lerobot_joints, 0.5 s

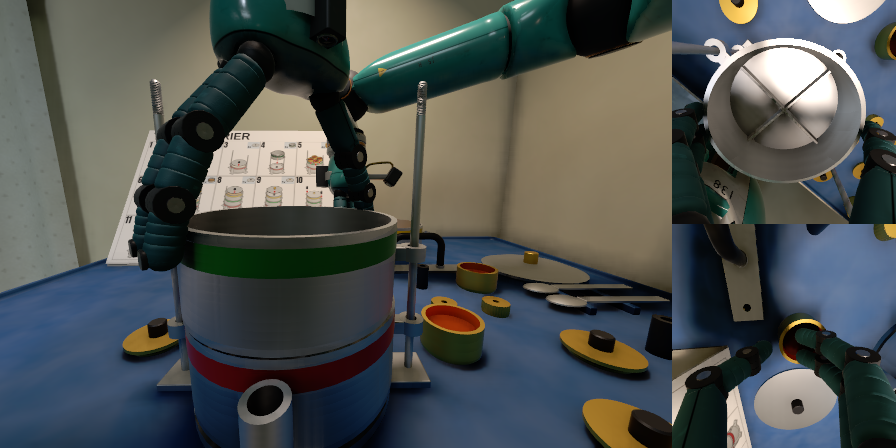R joints 116 63 -92 93 -72 80 71, 521 -184 46, -10 4 -99, -94 33 11, 22, tips 0 -20 146, 12 19 147, -12 19 147. L joints 136 34 -86 107 -68 78 33, 354 -69 126, 1 0 -100, 41 -91 0, 126, tips 0 82 142, 12 -80 143, -12 -79 144. Torso joints 412. Base. Head -22 9. Camera 186 -34 150, 92 -36 -16, -37 -93 0
{"right_j1.pos": 116.0, "right_j2.pos": 63.4, "right_j3.pos": -92.3, "right_j4.pos": 93.0, "right_j5.pos": -71.5, "right_j6.pos": 79.8, "right_j7.pos": 70.6, "right_grip.pos": 17, "right_thumb_x.pos": 0.0, "right_thumb_y.pos": -20.0, "right_thumb_z.pos": 145.6, "right_index_x.pos": 11.5, "right_index_y.pos": 18.8, "right_index_z.pos": 146.8, "right_middle_x.pos": -11.5, "right_middle_y.pos": 19.1, "right_middle_z.pos": 147.0, "left_j1.pos": 136.0, "left_j2.pos": 33.7, "left_j3.pos": -85.7, "left_j4.pos": 106.8, "left_j5.pos": -67.6, "left_j6.pos": 78.1, "left_j7.pos": 33.2, "left_grip.pos": 100, "left_thumb_x.pos": 0.0, "left_thumb_y.pos": 81.7, "left_thumb_z.pos": 142.1, "left_index_x.pos": 11.5, "left_index_y.pos": -79.7, "left_index_z.pos": 143.3, "left_middle_x.pos": -11.5, "left_middle_y.pos": -79.2, "left_middle_z.pos": 144.1, "t1.pos": 412.3, "forward.pos": 0.0, "left.pos": 0.0, "turn_left.pos": 0.0, "pan.pos": -21.5, "tilt.pos": 9.1}

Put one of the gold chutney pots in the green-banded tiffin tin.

{"right_j1.pos": 115.9, "right_j2.pos": 63.1, "right_j3.pos": -93.7, "right_j4.pos": 93.0, "right_j5.pos": -71.6, "right_j6.pos": 78.3, "right_j7.pos": 70.5, "right_grip.pos": 3, "right_thumb_x.pos": 0.0, "right_thumb_y.pos": -10.7, "right_thumb_z.pos": 145.5, "right_index_x.pos": 11.5, "right_index_y.pos": 8.4, "right_index_z.pos": 146.9, "right_middle_x.pos": -11.5, "right_middle_y.pos": 8.4, "right_middle_z.pos": 147.1, "left_j1.pos": 138.6, "left_j2.pos": 36.7, "left_j3.pos": -82.9, "left_j4.pos": 104.0, "left_j5.pos": -63.1, "left_j6.pos": 82.7, "left_j7.pos": 31.2, "left_grip.pos": 100, "left_thumb_x.pos": 0.0, "left_thumb_y.pos": 86.1, "left_thumb_z.pos": 138.7, "left_index_x.pos": 11.5, "left_index_y.pos": -83.6, "left_index_z.pos": 139.9, "left_middle_x.pos": -11.5, "left_middle_y.pos": -84.4, "left_middle_z.pos": 140.4, "t1.pos": 413.7, "forward.pos": -0.1, "left.pos": 0.2, "turn_left.pos": 0.0, "pan.pos": -21.6, "tilt.pos": 9.1}
